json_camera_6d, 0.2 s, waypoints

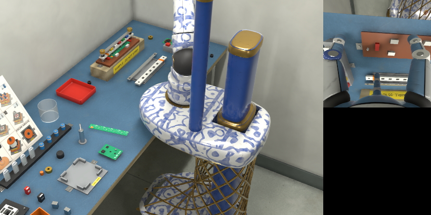R 133 -225 2159, 0 77 64, -83 36 -43, 142, tips 0 -83 146, 71 41 147, -71 41 147. Base. Camera 1275, 0 -77 -64
{"arm": {"position": [0.133, -0.225, 2.159], "rotation": [0.562, 0.527, -0.638, -0.827, 0.361, -0.431], "gripper": 0.142, "thumb": [0.000, -0.083, 0.146], "index": [0.071, 0.041, 0.147], "middle": [-0.071, 0.041, 0.147]}, "base": [0.000, 0.000, 0.000]}

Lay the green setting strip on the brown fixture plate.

{"arm": {"position": [0.131, -0.225, 2.157], "rotation": [0.555, 0.530, -0.642, -0.832, 0.356, -0.425], "gripper": 0.142, "thumb": [0.000, -0.079, 0.146], "index": [0.068, 0.040, 0.147], "middle": [-0.069, 0.039, 0.146]}, "base": [0.000, 0.000, 0.000]}
